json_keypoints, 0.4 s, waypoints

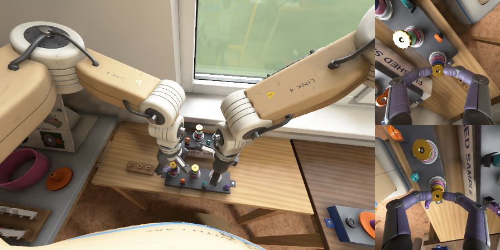R 304 -69 66, 1 0 -100, 95 -32 1, 19, tips 0 -18 129, 0 17 130. L 305 86 65, -1 1 -100, -74 67 1, 19, tips 0 19 129, 0 -17 130. Base. Camera 100 9 583, 61 8 -79, 12 -99 0
{"right": {"points": [303.1, -69.6, 186.0, 285.6, -63.1, 65.8, 322.4, -75.5, 66.1], "thumb": [0.0, -18.3, 129.0], "index": [0.0, 17.1, 129.6]}, "left": {"points": [305.2, 85.0, 185.3, 290.2, 98.8, 65.5, 318.8, 72.6, 65.1], "thumb": [0.0, 18.6, 129.0], "index": [0.0, -16.7, 129.6]}, "base": [0.0, 0.0, 0.000]}

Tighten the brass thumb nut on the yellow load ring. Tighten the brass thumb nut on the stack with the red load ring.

{"right": {"points": [303.5, -68.8, 186.3, 298.6, -58.4, 66.3, 309.3, -79.9, 66.4], "thumb": [0.0, -1.2, 117.9], "index": [0.0, -9.5, 110.8]}, "left": {"points": [304.9, 84.7, 186.6, 304.4, 97.6, 66.7, 305.1, 73.6, 66.5], "thumb": [0.0, -0.4, 118.0], "index": [0.0, 11.3, 110.6]}, "base": [0.6, 0.5, 0.000]}
